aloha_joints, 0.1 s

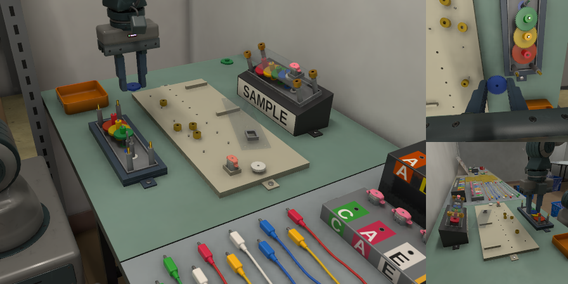R joints -1 -8 14 125 2 62 -76, 361 91 913, 0 1 -100, -100 0 0, 30. Torso joints 333. Camera 112 -695 1275, 41 74 -53, 88 -48 1
[-0.024, -0.140, 0.243, 2.187, 0.044, 1.090, -1.332, 0.27, 0.333]

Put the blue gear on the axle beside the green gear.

[0.025, -0.231, 0.144, 2.271, 0.037, 1.103, -1.477, 0.00, 0.333]
